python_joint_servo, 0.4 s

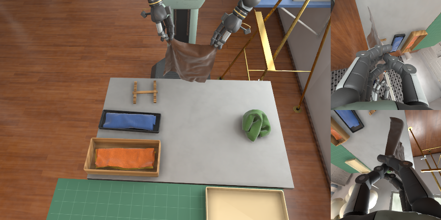R joints 147 27 -121 101 -52 34 13, 570 -61 1118, 32 29 -90, -91 37 -20, 0, tips 0 -2 143, 23 -8 143, 0 11 150, -23 -5 143. L joints 143 51 -125 107 -47 33 -22, 575 166 1085, 31 -51 -80, 94 5 33, 0, tips 0 2 144, 23 3 143, 0 -10 150, -23 7 143. Torso joints 607. Base. Camera 1445 10 1870, -54 -6 -84, -6 100 -4
right.servo_j([2.560, 0.464, -2.112, 1.767, -0.905, 0.587, 0.234])
right.gripper.move(0.000)
right.move_thumb(0.000, -0.002, 0.143)
right.move_index(0.023, -0.008, 0.143)
right.move_middle(0.000, 0.011, 0.150)
right.move_ring(-0.023, -0.005, 0.143)
left.servo_j([2.494, 0.883, -2.175, 1.869, -0.819, 0.568, -0.387])
left.gripper.move(0.000)
left.move_thumb(0.000, 0.002, 0.144)
left.move_index(0.023, 0.003, 0.143)
left.move_middle(0.000, -0.010, 0.150)
left.move_ring(-0.023, 0.007, 0.143)
torso.move(0.607)
base.move(0.000, 0.000, 0.000)

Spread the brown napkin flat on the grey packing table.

right.servo_j([2.576, 0.433, -2.144, 1.799, -0.873, 0.573, 0.012])
right.move_thumb(0.000, 0.010, 0.137)
right.move_index(0.023, -0.008, 0.142)
right.move_middle(0.000, -0.006, 0.142)
right.move_ring(-0.023, -0.006, 0.143)
left.servo_j([2.524, 0.857, -2.140, 1.870, -0.933, 0.561, -0.419])
left.gripper.move(0.001)
left.move_thumb(0.000, -0.011, 0.136)
left.move_index(0.023, 0.004, 0.143)
left.move_middle(0.000, 0.008, 0.142)
left.move_ring(-0.023, 0.008, 0.143)
